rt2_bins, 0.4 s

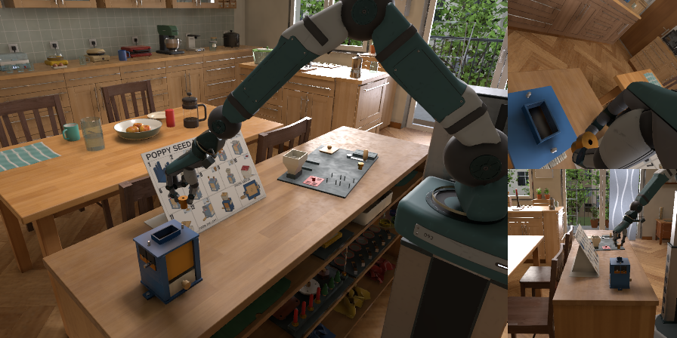R 342 -553 1030, -1 0 -100, 45 -89 0, 9, tips 15 31 125, 15 66 126, 7 45 63. Base. Camera 797 114 1474, -66 -62 -42, -68 73 1

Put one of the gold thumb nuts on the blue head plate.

0 128 128 128 128 128 128 255 128 128 128 128 128 128 128 128 128 188 128 127
